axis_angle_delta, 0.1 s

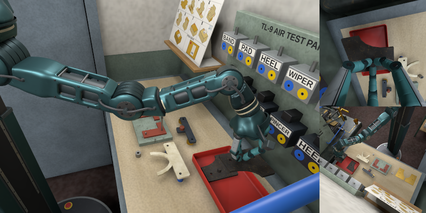R 737 -44 189, 4 -5 -100, -94 33 -6, 6, tips 0 -11 151, 9 5 151, -11 6 152. Base. Camera 519 -482 655, -5 82 -57, 100 7 1

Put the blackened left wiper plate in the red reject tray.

position: -0.1 0.1 -1.4; rotation: -0.57 -0.82 0.05 0.2; gripper: 5.1; thumb: -0.1 3.5 -2.9; index: -4.4 -2.2 -4.8; middle: 4.5 -2.4 -5.2
base: 0.0 0.0 0.0
